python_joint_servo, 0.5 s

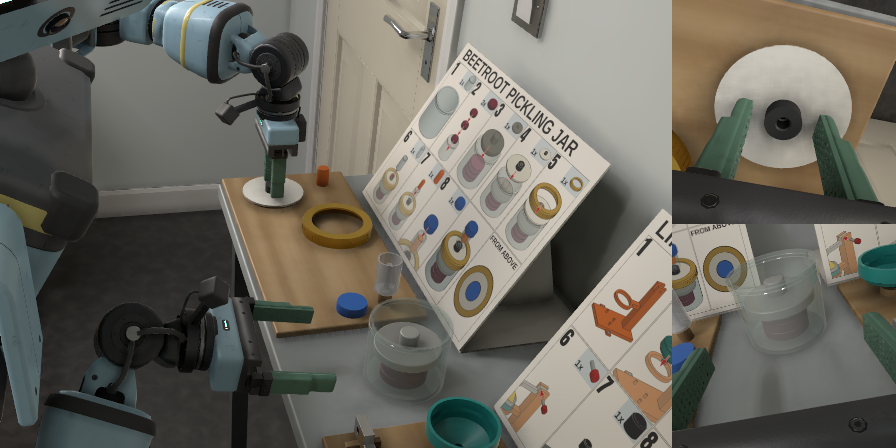R joints 32 9 -54 136 -54 -75 -135, 436 -65 66, 98 -2 -17, -2 -100 -1, 110. L joints 124 69 -99 107 -90 85 -141, 476 388 34, 0 0 -100, -1 100 0, 46. Torso joints 371. Base. Camera 228 -792 690, 25 82 -52, 97 -25 8
right.servo_j([0.552, 0.161, -0.945, 2.378, -0.943, -1.310, -2.359])
right.gripper.move(0.110)
left.servo_j([2.164, 1.206, -1.720, 1.872, -1.569, 1.490, -2.470])
left.gripper.move(0.046)
torso.move(0.371)
base.move(0.000, 0.000, 0.000)

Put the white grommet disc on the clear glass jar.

left.servo_j([2.164, 1.205, -1.719, 1.872, -1.569, 1.488, -2.469])
left.gripper.move(0.021)
